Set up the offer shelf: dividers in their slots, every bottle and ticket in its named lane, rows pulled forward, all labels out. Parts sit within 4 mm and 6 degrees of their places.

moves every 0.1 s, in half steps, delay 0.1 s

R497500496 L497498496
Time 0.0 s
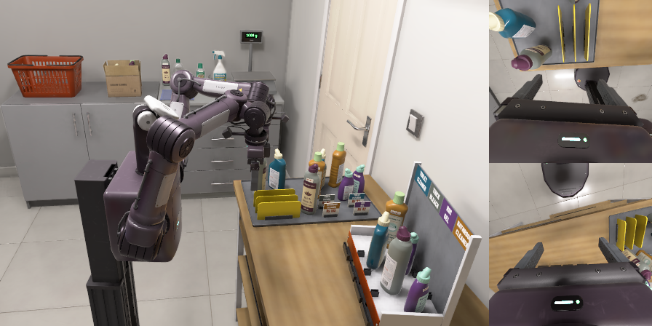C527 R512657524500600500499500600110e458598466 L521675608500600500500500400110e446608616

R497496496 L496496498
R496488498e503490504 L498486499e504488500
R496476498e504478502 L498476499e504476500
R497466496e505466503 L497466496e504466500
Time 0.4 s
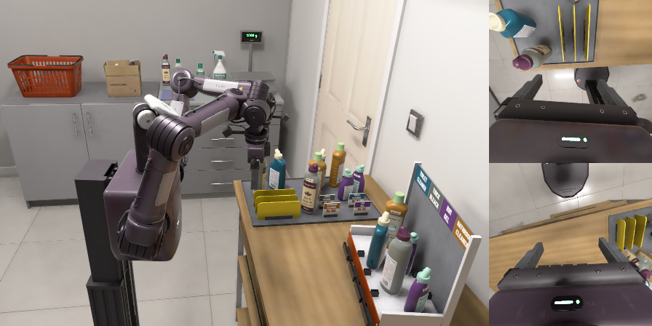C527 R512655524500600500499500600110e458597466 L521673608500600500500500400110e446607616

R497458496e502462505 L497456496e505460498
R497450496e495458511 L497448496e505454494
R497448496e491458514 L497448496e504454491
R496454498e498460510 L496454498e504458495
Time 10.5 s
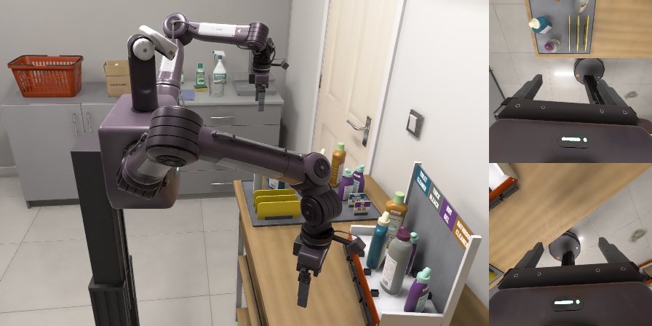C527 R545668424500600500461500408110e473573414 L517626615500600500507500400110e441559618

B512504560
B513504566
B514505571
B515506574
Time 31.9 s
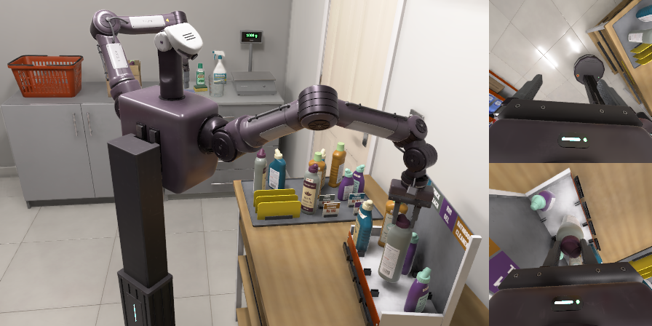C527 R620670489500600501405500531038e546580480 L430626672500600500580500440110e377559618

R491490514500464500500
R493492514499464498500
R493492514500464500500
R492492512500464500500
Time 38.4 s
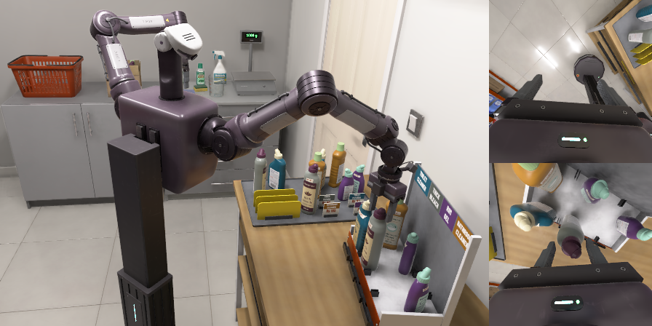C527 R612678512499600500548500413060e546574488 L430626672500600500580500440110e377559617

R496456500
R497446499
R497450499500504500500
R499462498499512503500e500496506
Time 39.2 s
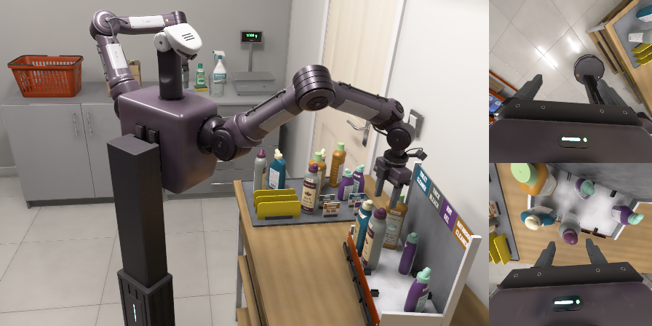C527 R614665511496600499531500405060e544571490 L429626672500600500580500440110e377559618

R509502494499538503500
R508500493499538503500
R508500493501536502500
R508502493501536502500
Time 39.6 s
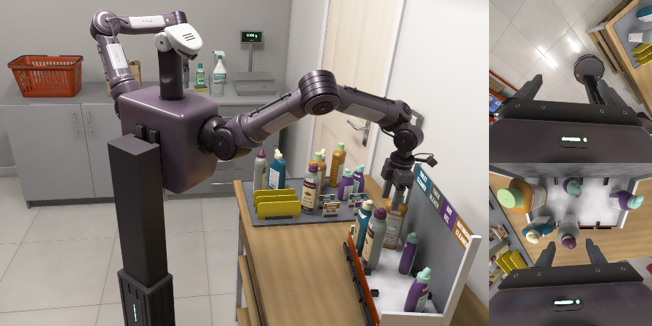C527 R617666510494600499503500400060e548574491 L430626672500600500580500440110e377559617

R510504492499538503500
R510504492501538502500
R510504492501538502500
R510502492501536502500
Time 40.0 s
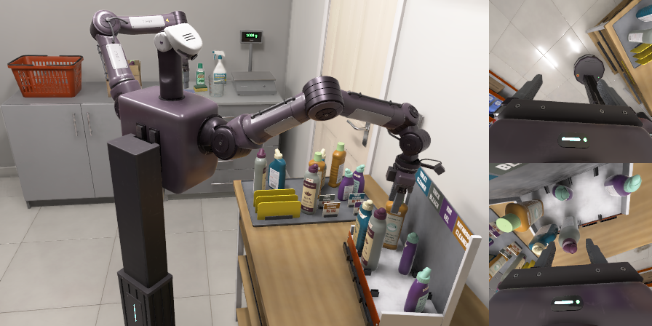C527 R620667508492600502474500403060e551578491 L430626672500600500580500440110e377559617

R507502491501536502500
R505502491500538500500
R506504493500538500500
R505504491501536502500
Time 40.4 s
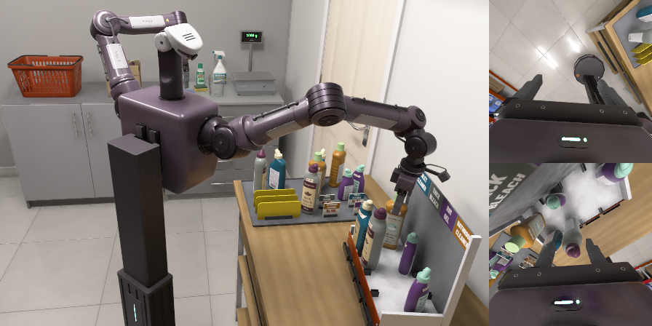C527 R622669507492600505448500415060e553582491 L430626672500600500580500440110e377559617

R507504491501536502500
R508504493503536501500
R508502493502538499500
R505502491502538499500
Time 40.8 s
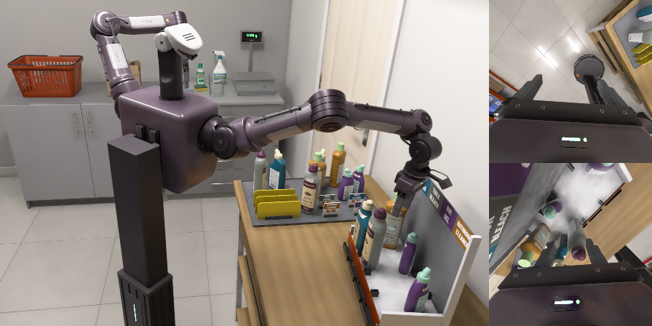C527 R625670505492599508426500433060e555585489 L430626672500600500580500440110e377559617

R506502493503536501500e504508500
R506504493501536502500e504506505
R506502493500536500500
R507502495502538499500
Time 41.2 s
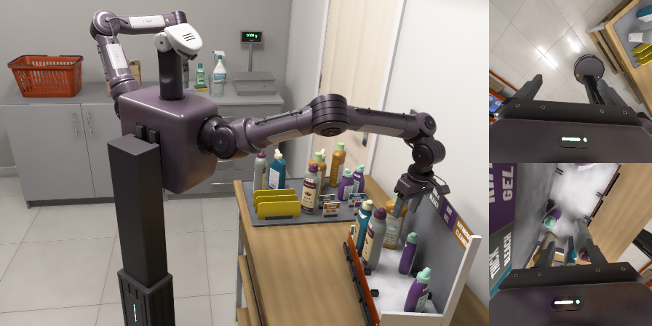C527 R627671503494599511410499457060e555588488 L429626672500600500580500440110e377559617

R506502498503538501500e503508497
R505504496503536501500
R505502496502536499500
R504502499502538499500
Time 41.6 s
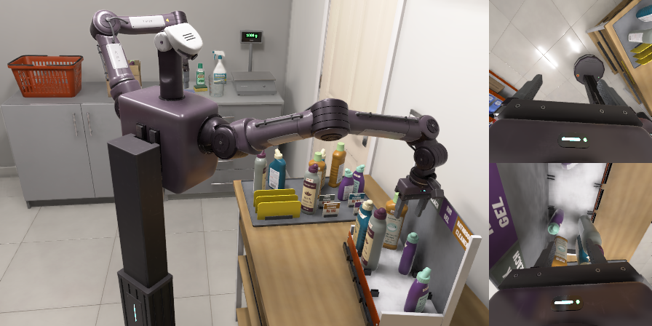C527 R629672503497599514401499484060e556590486 L430626672500600500580500440110e377559618

R504502500502538499500
R503504503502536499500e500506494
R501506504502536499500
R501504504502538499500
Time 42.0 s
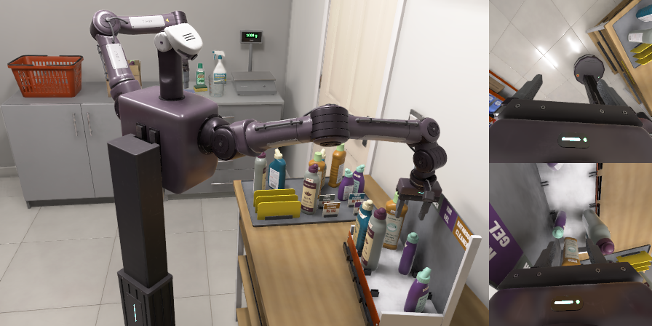C527 R631674503502599515401500513060e555593483 L430626672500600500580500440110e377559618

R501506504502538499500
R501506504502536499500e499510492
R504508505502536499500
R504508505502536499500
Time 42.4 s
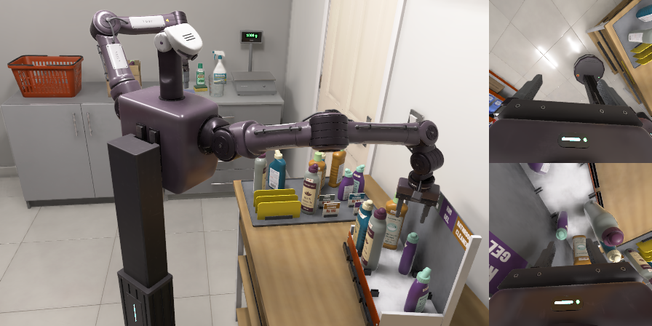C527 R633675504506599516409499541060e554596479 L430626672500600500580500440110e377559617

R507508506502538499500
R509508505501538497500e503502501
R509508507501536497500e504500505
R511508506501536497500e507508506
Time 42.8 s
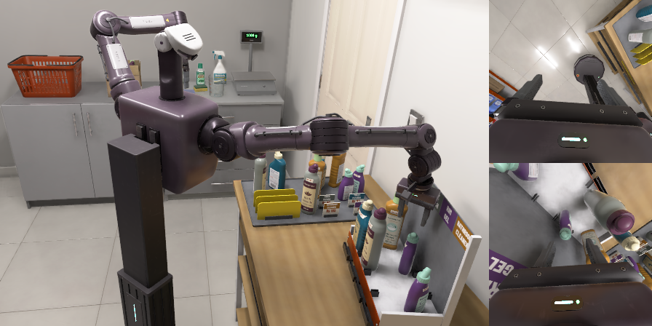C527 R635678506511598514422499562060e555598478 L430626672500600500580500440110e377559617

R513510506502538499500
R515510505501538497500
R515510505501536497500
R513508506501530497500
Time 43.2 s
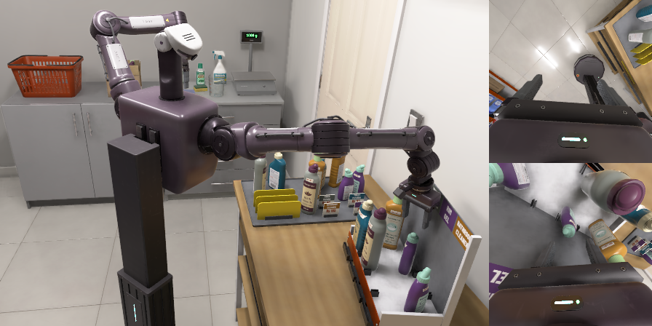C527 R639680507516598511445500584060e556600479 L430626672500600500580500440110e377559617

R508504503501522497500
R501500502502514499500
hold
hold
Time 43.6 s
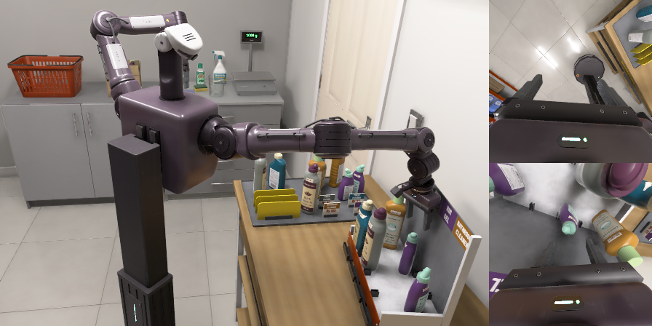C527 R642682508518598509459499591060e557601481 L430626672500600500580500440110e377559617

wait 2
R497498499
R497498499499502498500
R496498500499504498500
R493496499500508500500
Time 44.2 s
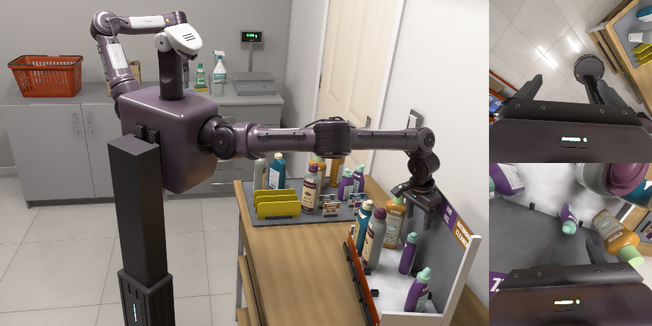C527 R642682508519598509459500591060e558601481 L430626672500600500580500440110e377559617

R495496498500516500500
R495500498500520500500
R495514498500518500500
R495526498500514500500
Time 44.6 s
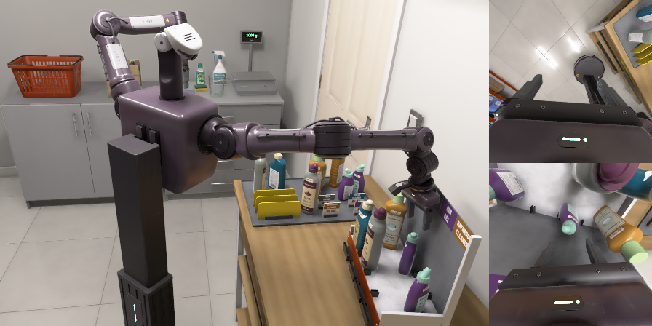C527 R642682508520598507469500595060e558602481 L430626672500600500580500440110e377559617

R495540498500508500500
R495546498
R495544498
R496536500
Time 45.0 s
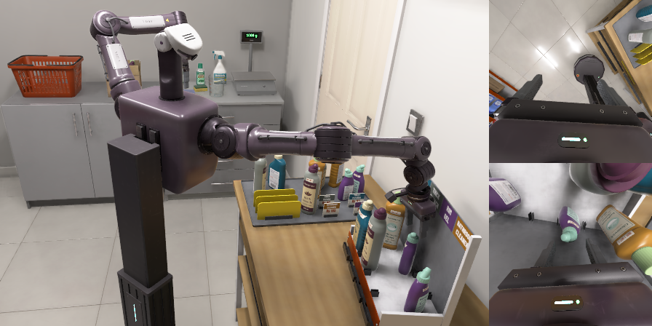C527 R642690508520598505476500597060e559605481 L430626672500600500580500440110e377559617

R494526500
R494518500
R496508500
hold
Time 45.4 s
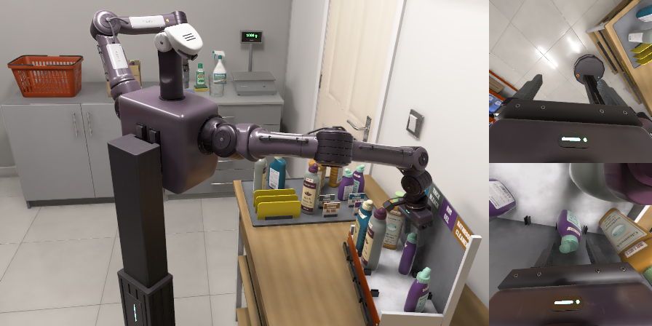C527 R642697508520598505475500597060e559608481 L430626672500600500580500440110e377559617

hold
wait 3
R494496500
hold
R493496499
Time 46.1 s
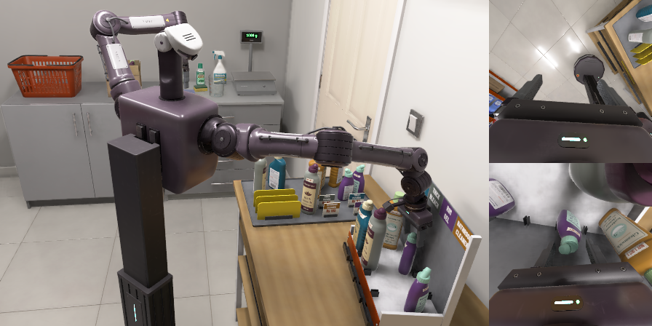C527 R642698508520598505475500597060e559608482 L430626672500600500580500440110e377559617

hold
hold
hold
Re503482512
Re503470518
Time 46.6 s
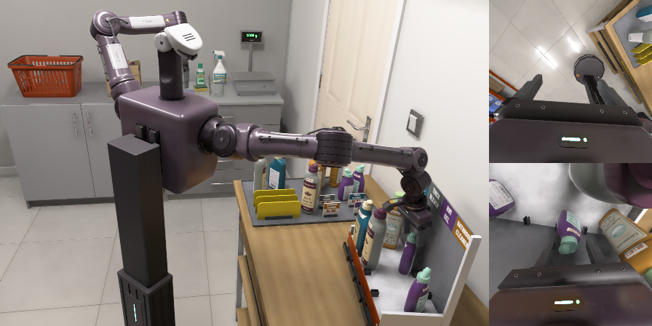C527 R642698508520598505475500597060e559608481 L430626672500600500580500440110e377559617

Re500468517
R496496500e501472519
Re501482514
hold
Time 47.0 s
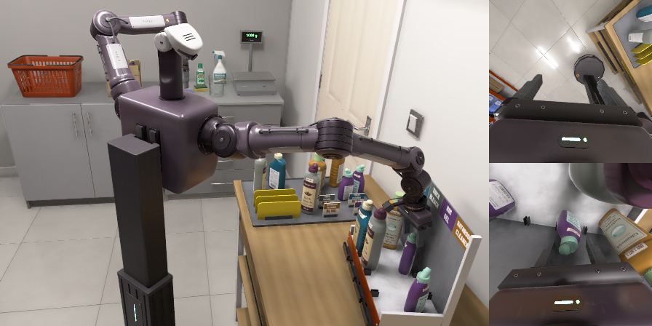C527 R642697508520598505475500597060e559601484 L430626672500600500580500440110e377559617

hold
R495498498500500500470
hold
hold
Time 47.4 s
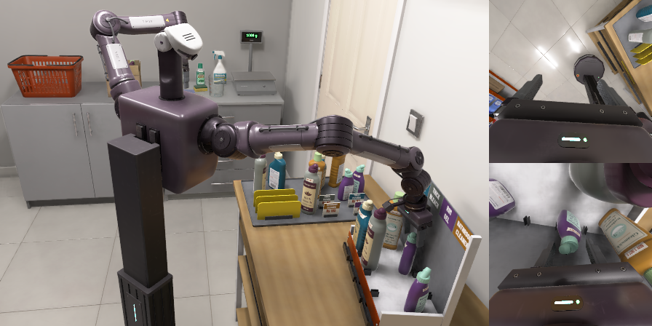C527 R642698508520598505475500597060e559601485 L430626672500600500580500440110e377559617

hold
hold
hold
hold
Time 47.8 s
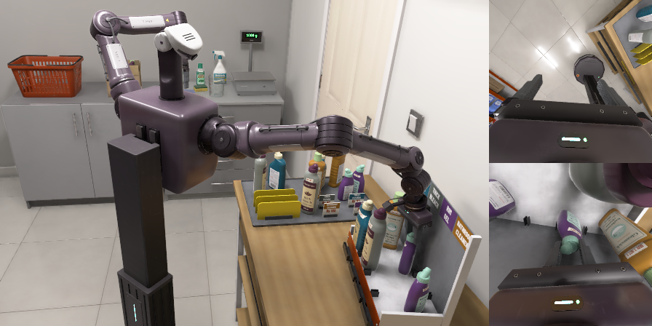C527 R642698508520598505475500597032e559601485 L430626672500600500580500440110e377559617

hold
R496498500499500498497
R496488500
R495478498500500500500
R495468493500498500500
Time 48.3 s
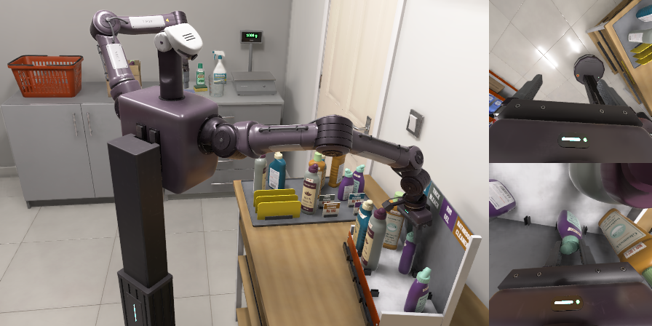C527 R641696508520598505475500597032e559600484 L430626672500600500580500440110e377559617

R491462488500494500500
R481468475500486500500
R474480461500480500500
R463488450500472500500
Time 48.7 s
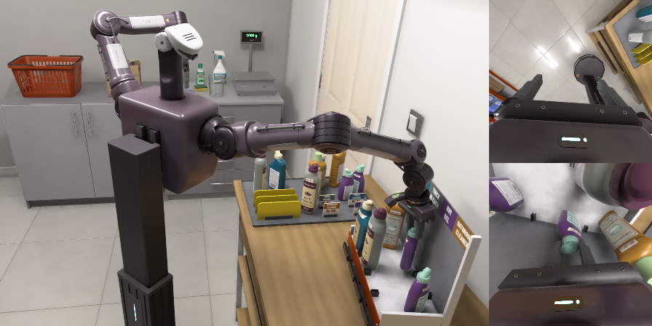C527 R640690504519598506468500595032e557597482 L430626672500600500580500440110e377559617

R453490446499468498500e464470463
R441492450499466498500
R432494458500466500500
R434496468500468500500
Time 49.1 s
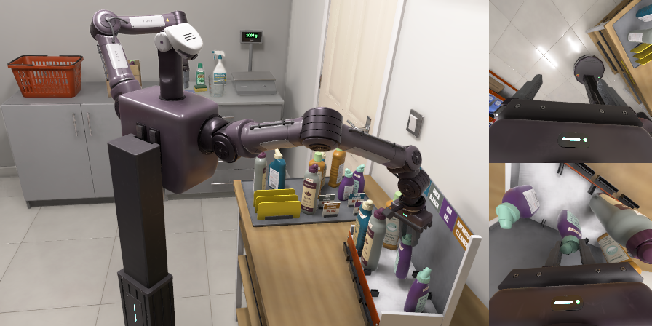C527 R629689493518598511446500584032e548591473 L430625672500600500580500440110e377559617

R439496477498474501500
R453498484498482501500
R470498490500488500500
R485498495
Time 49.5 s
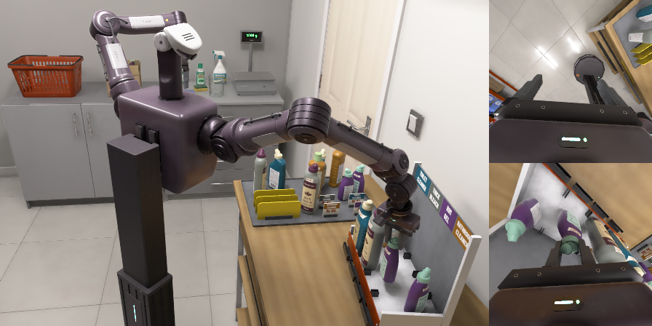C527 R618689489516598514432501573032e540585468 L429626672500600500580500440110e377559618

R493498499
hold
hold
hold
hold
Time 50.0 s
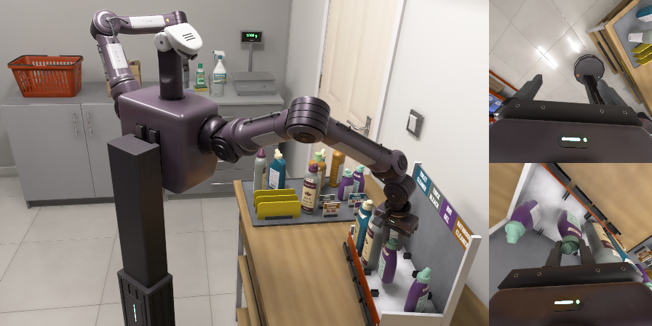C527 R617689489515598514431500572032e538584468 L430626672500600500580500440110e377559618

hold
R498498501500498500500
hold
R497498499500500500500
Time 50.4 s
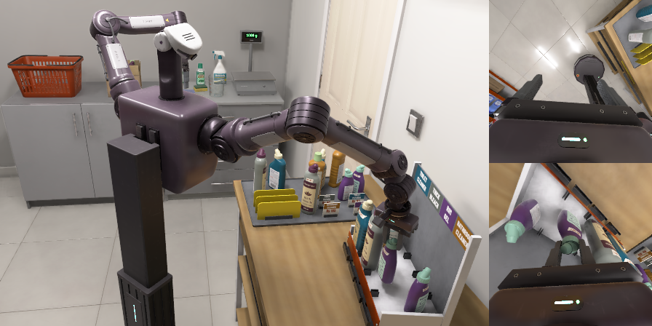C527 R617689489515598514430500572032e539584468 L430626672500600500580500440110e377559618

hold
hold
R502502499
R508510499501500502500
R510520498
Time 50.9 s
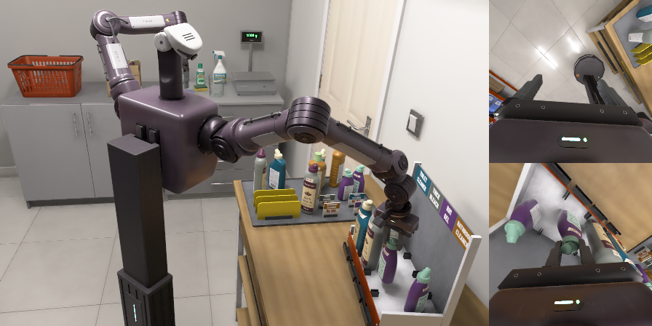C527 R618690489515598514431500572032e539584468 L429626672500600500580500440110e377559618

R508524499503500501500
R504522499
R499518498
R497512499
